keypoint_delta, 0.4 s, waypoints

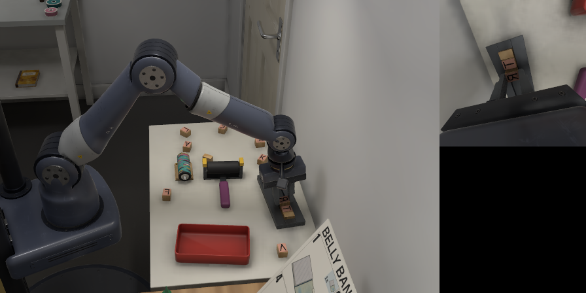R 184 958 992, 13 99 4, -97 13 -21, 27. Base. Camera 1000, 1 62 78, 100 -1 0

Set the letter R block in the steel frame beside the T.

R510502502469506492490497497 B500500500
